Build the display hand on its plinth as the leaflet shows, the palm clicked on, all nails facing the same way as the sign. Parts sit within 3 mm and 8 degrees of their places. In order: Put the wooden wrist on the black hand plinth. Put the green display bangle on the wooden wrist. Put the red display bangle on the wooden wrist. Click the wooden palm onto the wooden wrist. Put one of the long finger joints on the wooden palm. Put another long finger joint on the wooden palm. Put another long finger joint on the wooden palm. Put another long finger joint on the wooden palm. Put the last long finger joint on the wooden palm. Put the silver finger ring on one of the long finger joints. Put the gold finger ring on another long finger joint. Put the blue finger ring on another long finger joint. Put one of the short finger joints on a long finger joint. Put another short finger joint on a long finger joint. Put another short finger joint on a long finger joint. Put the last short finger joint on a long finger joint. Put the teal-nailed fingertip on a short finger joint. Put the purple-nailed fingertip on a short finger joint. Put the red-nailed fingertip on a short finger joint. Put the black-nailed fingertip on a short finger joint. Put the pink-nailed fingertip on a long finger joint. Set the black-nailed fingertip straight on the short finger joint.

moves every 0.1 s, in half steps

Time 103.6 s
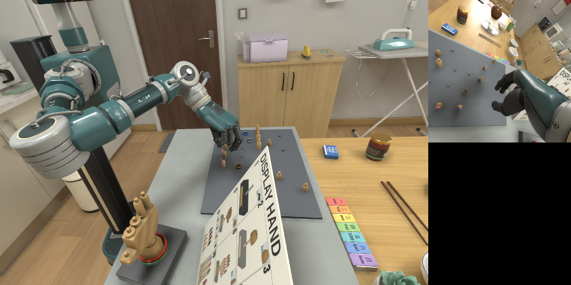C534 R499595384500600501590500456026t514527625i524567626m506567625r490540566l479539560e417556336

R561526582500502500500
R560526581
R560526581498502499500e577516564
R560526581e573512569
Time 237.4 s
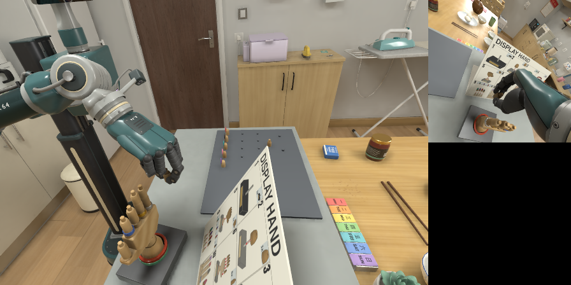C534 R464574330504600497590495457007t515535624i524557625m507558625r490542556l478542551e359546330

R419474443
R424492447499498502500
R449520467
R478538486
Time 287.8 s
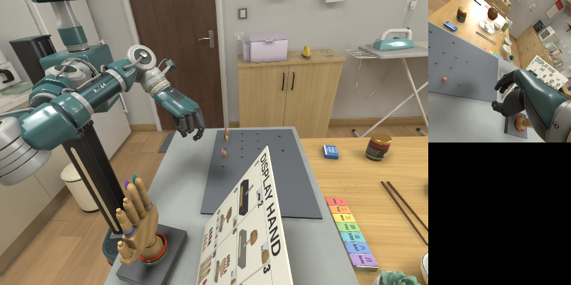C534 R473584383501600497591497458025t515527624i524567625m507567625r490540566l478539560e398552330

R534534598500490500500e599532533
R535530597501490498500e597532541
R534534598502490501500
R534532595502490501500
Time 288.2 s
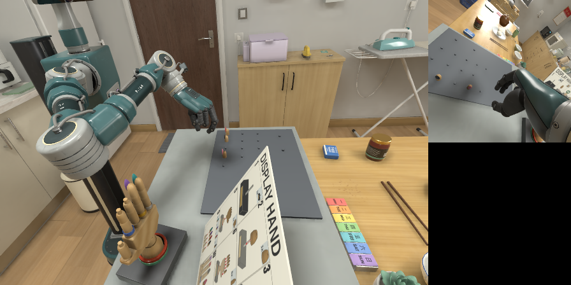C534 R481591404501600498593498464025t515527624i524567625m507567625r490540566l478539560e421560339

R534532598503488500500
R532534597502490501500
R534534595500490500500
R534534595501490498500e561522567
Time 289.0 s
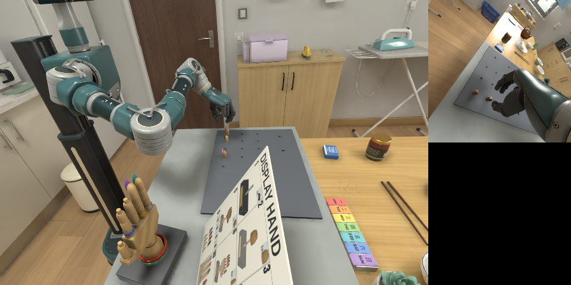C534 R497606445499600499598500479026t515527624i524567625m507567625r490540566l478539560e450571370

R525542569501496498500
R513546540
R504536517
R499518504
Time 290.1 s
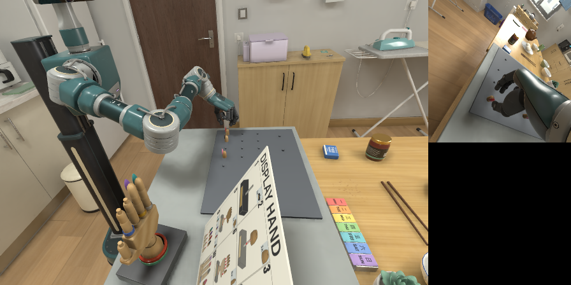C534 R500615452500600500598500480026t515527624i524567625m507567625r490540566l478539560e453577378

hold
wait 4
R497522500e497504495
R497544500e492514493
R498548499e490520496
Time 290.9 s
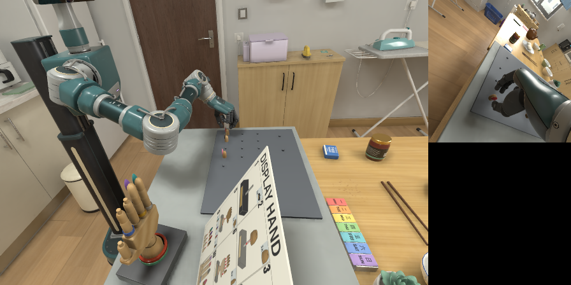C534 R500620452500600500598500480026t515527624i524567625m507567625r490540566l478539560e452578378

R497540500e491518498
R499522502
hold
hold
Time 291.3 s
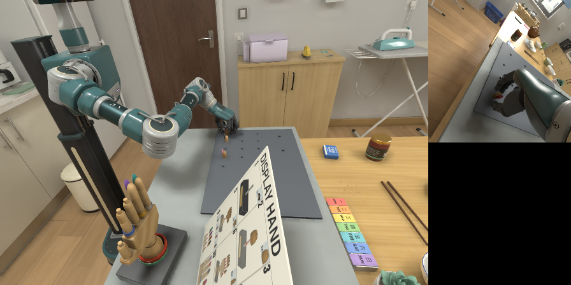C534 R500625452500600500598500480026t515527624i524567625m507567625r490540566l478539560e451580378

hold
Rt500505500i500495500m500496500
hold
Rt500505500i500495500m500496500
Rt500504500i500494500m500496500
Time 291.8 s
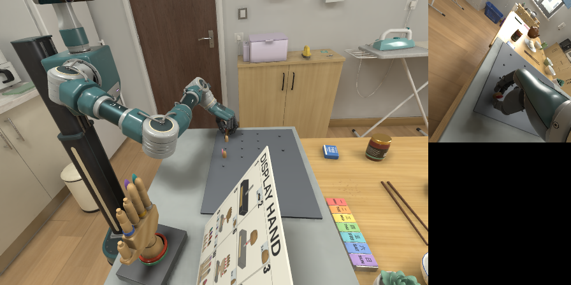C534 R500625452500600500598500480016t515532624i524562626m507563625r490540566l478539560e451580378

Rt500504500i500495500m500496500
Rt500504500i500495500m500496500
Rt500502500m500495500
Rt500503499i499497499m500499500
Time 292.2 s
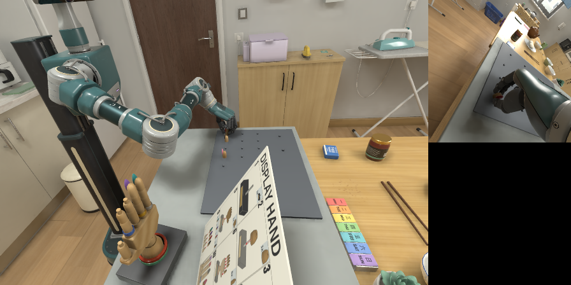C534 R500625452500600500598500480010t515534625i524558626m507560625r490540566l478539560e451580378

Rt501508497i499496498m499498498r500500498l501501498
Rt501510497i499495498m499497498r500500497
Rl501501497
Rt501507498m500496499r500500497
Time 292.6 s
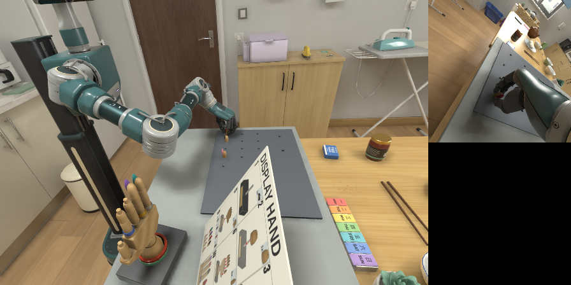C534 R500625452500600500598500480008t515536624i524557625m506560625r490540563l479540557e451580378

Rt501505499i499496499r500500497l500500498
Rr500500497l500500498
Rr500500497l500500498
R497490500t500506498l500500498
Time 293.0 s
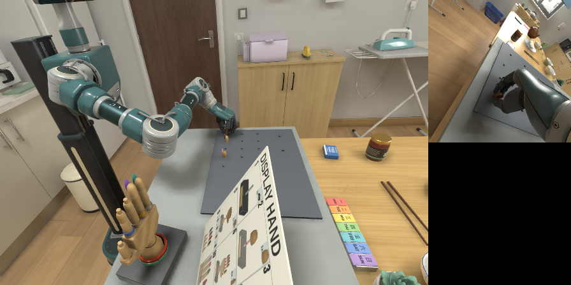C534 R500625452500600500598500480008t515535624i524557625m506559625r490540560l479540555e451580378

R497474500
R497450495r500501498l500501498
R495428485
R490420465500502500500
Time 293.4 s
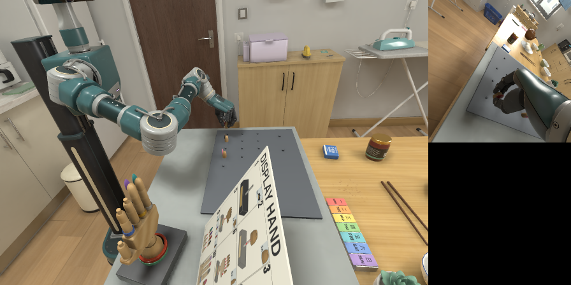C534 R499613449500600500598500480008t515535624i524557625m506559625r490541558l478541552e452576376

R486422443500504500500r499501499e485458450
R483430425498504499500t501507498e474460435
R480442414498504499500t501508498i499496499m500496498r499501499l500501499e461466426
R479454408500504500500r500501499e449474421
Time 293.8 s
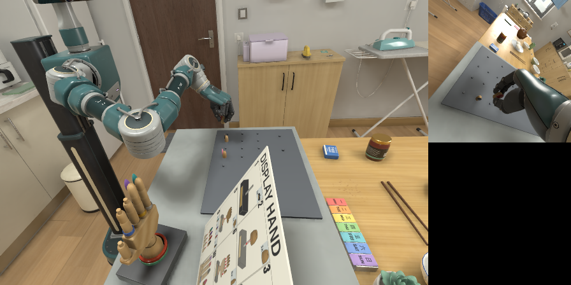C534 R496599432501600500597499476008t515535624i524557626m506559625r490542557l478542552e446568363

R480460404501504498500t501509497i498495498e439474421
R479466402m500495498e432476423
R479466402498504499500e425474427
R479466402
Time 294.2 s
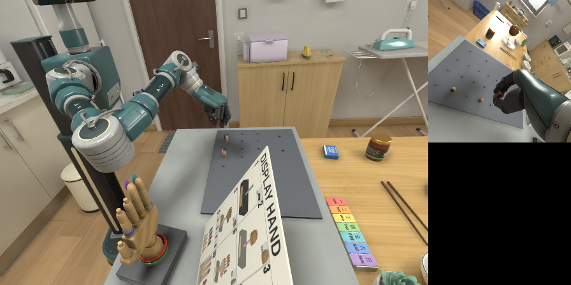C534 R491592410503600500597497474008t515536624i523557625m506559625r490543556l478542551e432563346

R478466404500504500500
R473468403500504500500
R470466403498504499500
R468466403498504499500
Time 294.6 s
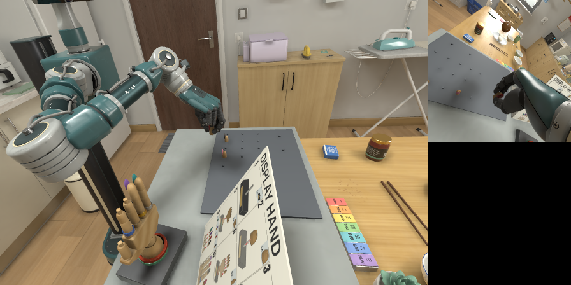C534 R486585389503600499596497471008t515536624i523557625m506559625r490543556l478542551e413557334

R465466406498504499500
R461466408t500508498l500500499
R458466408501504498500
R454466410501504498500
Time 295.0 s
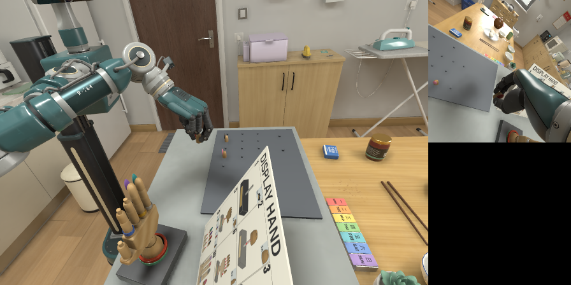C534 R477578368504600500595496469008t514535624i523557625m506559625r490543556l478542551e390550328

R451468410498504499500
R448468413498504499500
R447466414500504500500e403482508
R446466413501504498500e412490513
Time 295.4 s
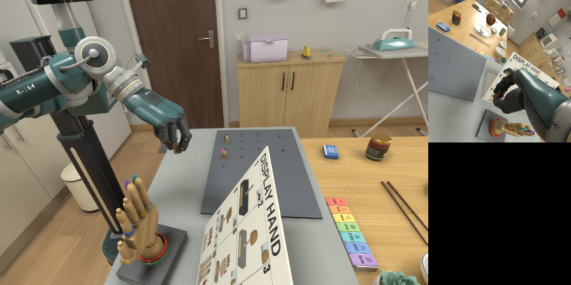C534 R466571349505600499594495466008t514535624i523557625m506559625r490543556l478542551e368543329

R446468413500504497500
R446468413498504499500
R444472415500504500500
R447480417500504500500
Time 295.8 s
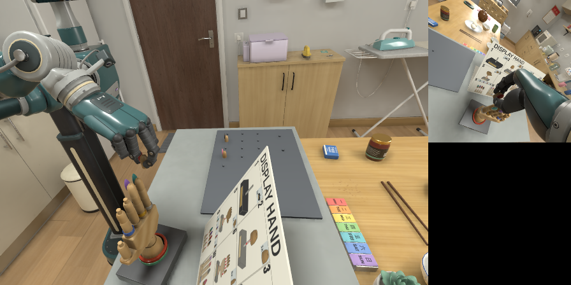C534 R455564330506600499593494464008t514535624i523557625m506559625r490543556l478542551e352542333

R449496419
R460518436e463510515
R478538465
R494536489
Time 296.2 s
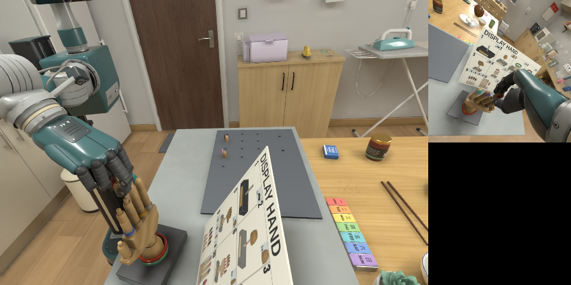C534 R447569318506600499593494463008t514535624i523557625m506559625r490543556l478542551e343543336

R500518500
hold
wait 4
R502498504
R505498504
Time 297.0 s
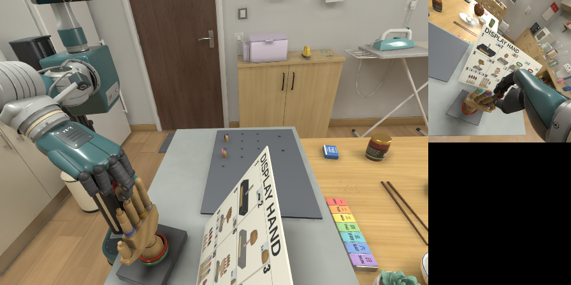C534 R448571318506600499593494463008t514535624i523557625m506559625r490543556l478542551e342543336

hold
R500500503
hold
hold
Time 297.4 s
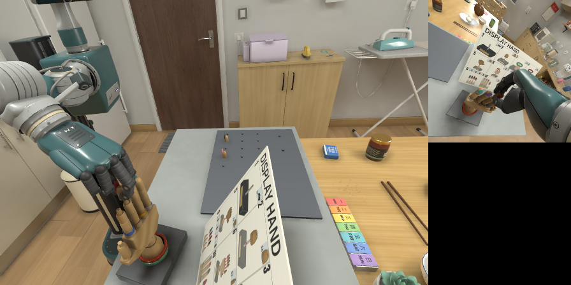C534 R448571318506600499593494463008t514535624i523557625m506559625r490543556l478542551e343543336

hold
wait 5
R500500503500500497500i500496499m500494497
R500502503499500492500
R499504502499500492500
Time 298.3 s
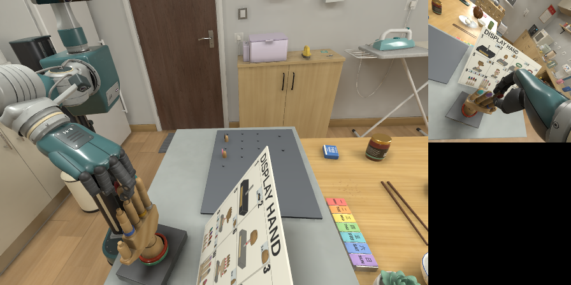C534 R448571318509600499592491463008t514535624i524557625m506559625r490543556l478542551e341543337

R500504500
R503506500
R503506500
R502506501
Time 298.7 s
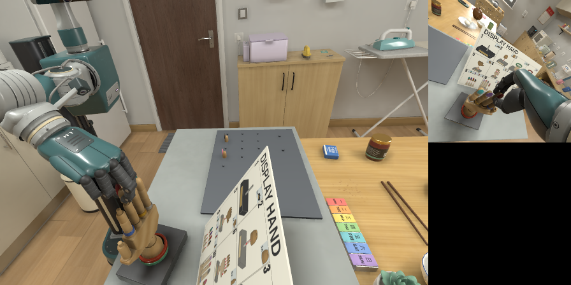C534 R448572318510599499592490463007t514535624i524556625m506559625r490543556l478542551e341544337

R499506502
R500506503
R500502503
R500500503
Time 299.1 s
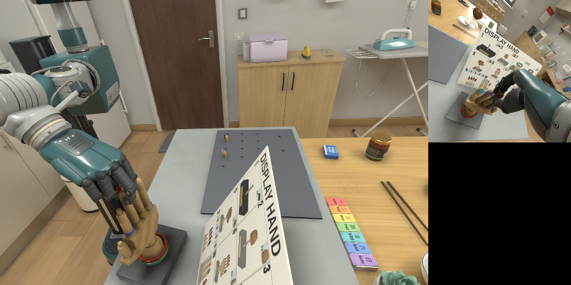C534 R448573318510599499592490463007t514535624i524556625m506559625r490543556l478542551e341544337

hold
hold
hold
R500502503
R500506503
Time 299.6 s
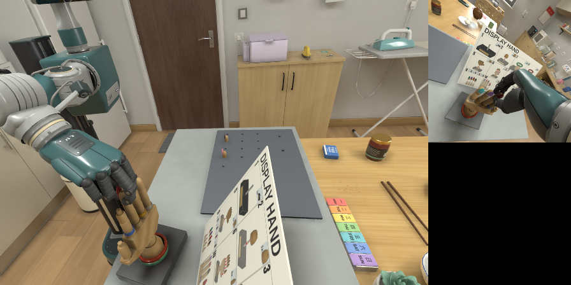C534 R448574318510599499592490463007t514535624i524556625m506559625r490543556l478542551e340544337

R500508503
hold
R500500503
hold
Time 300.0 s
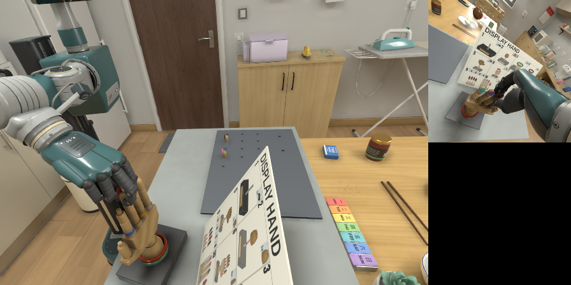C534 R448574318510599499592490463007t514535624i524556625m506559624r490543556l478542551e340543338

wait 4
Rm500496498
Rt500504499i499499499m500498499
Rt500499500i500501500m499500500
Rm500501500
Rt500498500i500502500m500502500
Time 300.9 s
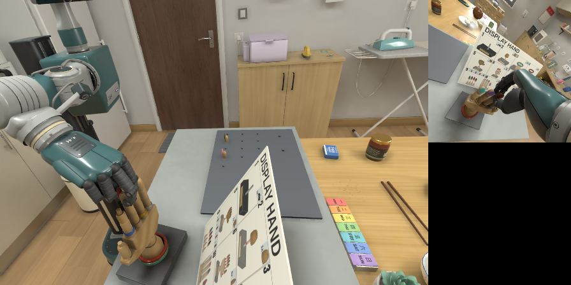C534 R448574318510599499592490463010t514534624i524557625m506560625r490543556l478542551e340543337

Rt500498500i500502500m501502500
Rt500497500i500504500m500503500
R499498502t500496500i500507500m500505500r500499504l500499501
Rt501497500m500503500l501498505
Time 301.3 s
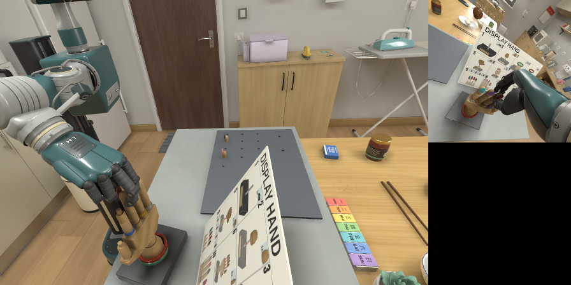C534 R448574318510599499592490463017t514531624i524562625m506563625r490542557l478542551e340543338

Rt501498500r500497504l501498504
Rr500499505l501499506
Rm500500501r500499505
Rr500501503l500500504
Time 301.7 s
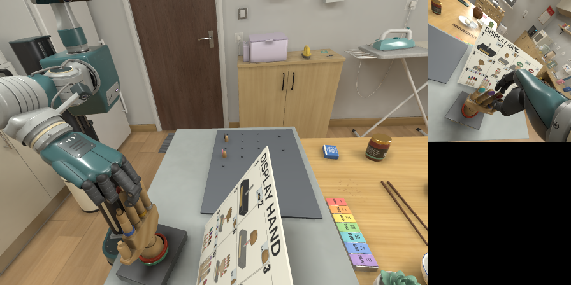C534 R448574318510599499592490463021t515529624i524565625m506565625r490540564l479539557e340543338

Rr500500502
hold
Rt500499500m500501500
R500484503t500498500i500502500m500502500r500500501
R500462503
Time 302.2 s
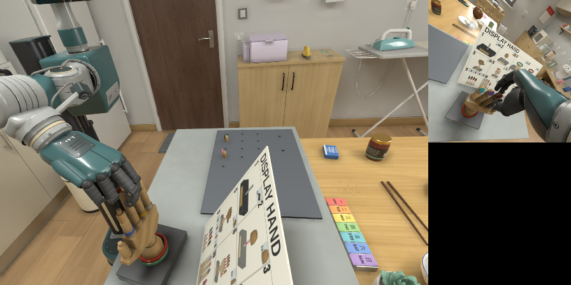C534 R448573318510599499592490463023t515528624i524566625m507566626r490540566l478540559e340543337

R507440514
R512428532t500499500
R524446558
R534484585499498502500
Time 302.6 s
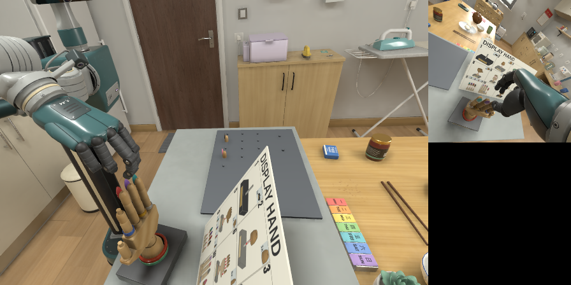C534 R451561324510599499592490463025t515527624i524567625m507567626r490540566l478540559e345542335

R541516599500496503500
R543532600500494503500e547504482
R541540599500494503500e555508482
R541542599500496503500
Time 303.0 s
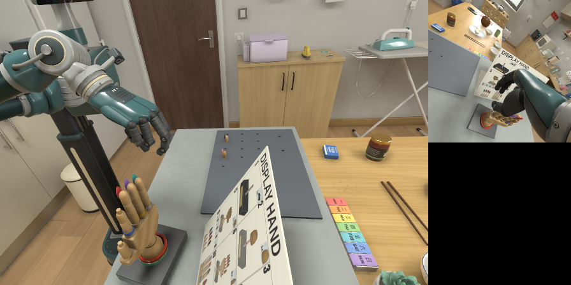C534 R460567345508600499594492466026t515526624i524567625m507567626r490540566l478540559e356542331

R540542601500496503500
R540542601500494503500
R540542598
R540542598502496501500
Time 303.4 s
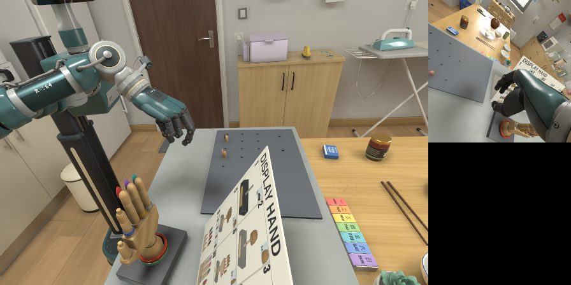C534 R468576366506600499595494469026t515526624i524567625m507567626r490540566l478540559e375545328

R538542599500494503500
R538542599500494503500e613536510
R538540599500496503500e615534520
R537542601500496503500e613538532
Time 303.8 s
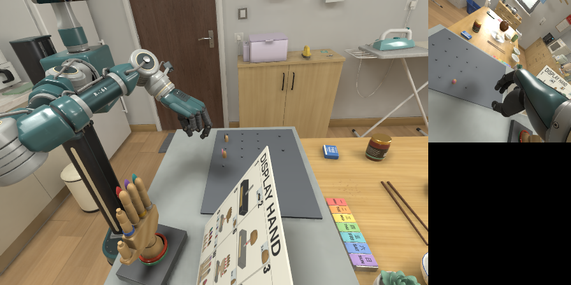C534 R477585387504600500596496473026t515526624i524567625m507567626r490540566l478540559e400553330

R537540598499496502500
R537542598499494502500
R537542598500494503500
R535542600500496503500
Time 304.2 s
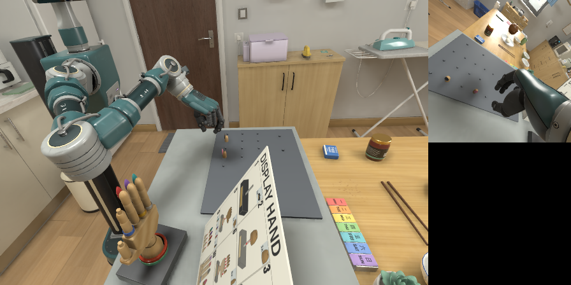C534 R486595408502600500597498476026t515526624i524567625m507567626r490540566l478540559e424563341

R535542600500496500500
R537542598500496500500e573530571
R535544594500496503500
R535544591
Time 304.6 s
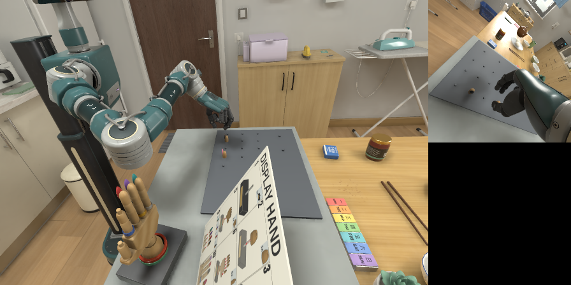C534 R494604429500600500598500479026t515526624i524567625m507567626r490540566l478540559e441570357

R523548571500498500500
R511552542
R503540515
hold
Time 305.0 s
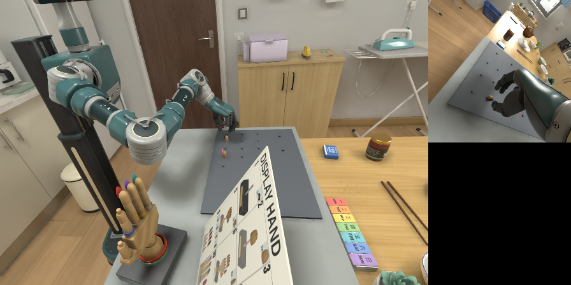C534 R498614439499600500598501480026t515526624i524567625m507567626r490540566l478540559e446576366

R499502502
hold
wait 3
R496498502
hold
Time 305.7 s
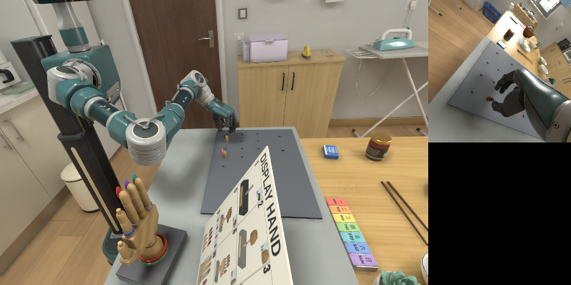C534 R498615439500600500598500480026t515526624i524567625m507567626r490540566l478540559e446577366

R497498500
hold
hold
hold
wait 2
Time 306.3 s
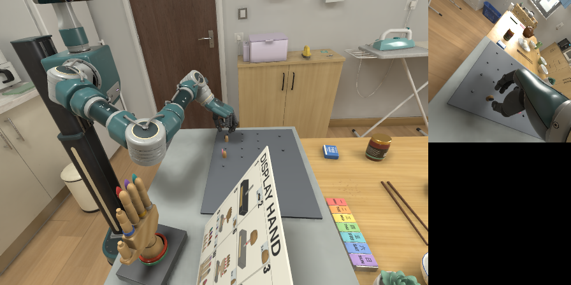C534 R498615439500600500598500480026t515526624i524567625m507567626r490540566l478540559e446577366

R497522503
R497544503e493514496
R497550503
R499540502
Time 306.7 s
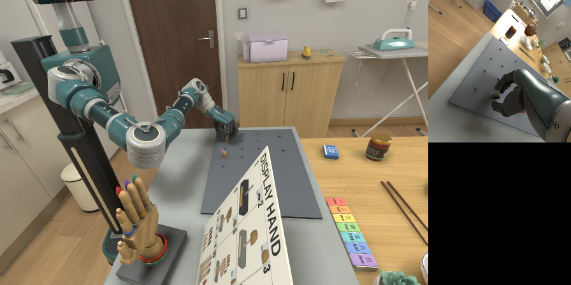C534 R498623439499600500598501480026t515526624i524567625m507567626r490540566l478540559e445579366

R497524503
hold
R497500500
hold
